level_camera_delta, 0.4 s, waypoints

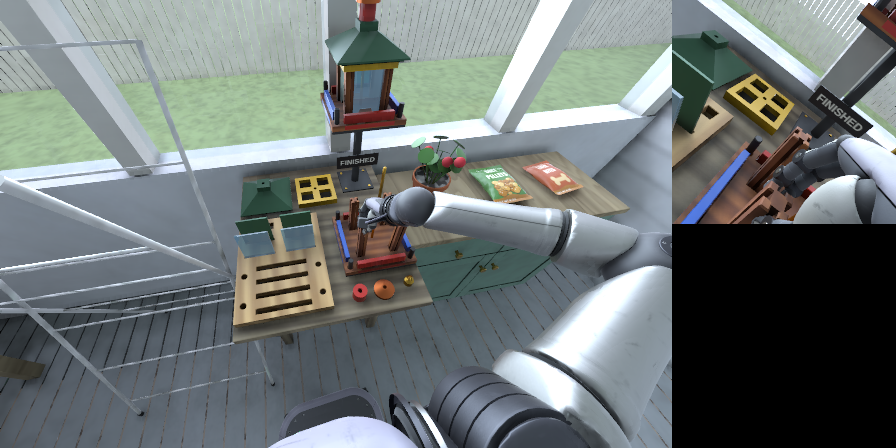R 72 489 390, -25 97 -3, -15 -1 99, 15, tips 13 25 104, 20 53 105, 5 53 105, -9 36 47. Base. Head -15 51. Camera 1441, 0 78 63, 100 0 0

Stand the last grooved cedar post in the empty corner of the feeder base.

R501509499499500500485t503527489i497485494m499487494r500500500 B500500500
